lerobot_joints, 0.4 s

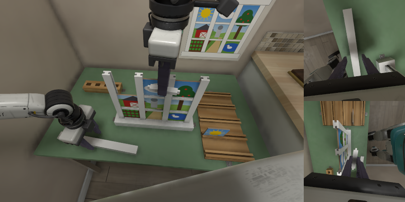R joints 117 31 -96 111 -66 90 13, 376 -96 1074, 0 0 -100, -91 42 0, 17. L joints 93 40 -122 112 -100 61 -38, 391 182 800, 0 0 -100, 92 -38 0, 60. Torso joints 379. Base. Head -12 53. Camera 142 -15 1339, 59 -12 -80, -21 -98 0
{"right_j1.pos": 116.8, "right_j2.pos": 31.4, "right_j3.pos": -95.8, "right_j4.pos": 110.6, "right_j5.pos": -65.6, "right_j6.pos": 90.0, "right_j7.pos": 12.6, "right_grip.pos": 13, "left_j1.pos": 93.0, "left_j2.pos": 40.0, "left_j3.pos": -122.1, "left_j4.pos": 112.0, "left_j5.pos": -100.2, "left_j6.pos": 61.4, "left_j7.pos": -38.4, "left_grip.pos": 47, "t1.pos": 378.6, "forward.pos": 0.0, "left.pos": 0.0, "turn_left.pos": 0.0, "pan.pos": -11.9, "tilt.pos": 53.1}

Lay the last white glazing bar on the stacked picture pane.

{"right_j1.pos": 114.2, "right_j2.pos": 14.5, "right_j3.pos": -94.6, "right_j4.pos": 85.2, "right_j5.pos": -66.7, "right_j6.pos": 93.7, "right_j7.pos": 0.3, "right_grip.pos": 0, "left_j1.pos": 93.0, "left_j2.pos": 40.1, "left_j3.pos": -122.1, "left_j4.pos": 112.0, "left_j5.pos": -100.1, "left_j6.pos": 61.3, "left_j7.pos": -38.4, "left_grip.pos": 47, "t1.pos": 378.5, "forward.pos": 0.0, "left.pos": 0.0, "turn_left.pos": 0.0, "pan.pos": -11.8, "tilt.pos": 53.1}
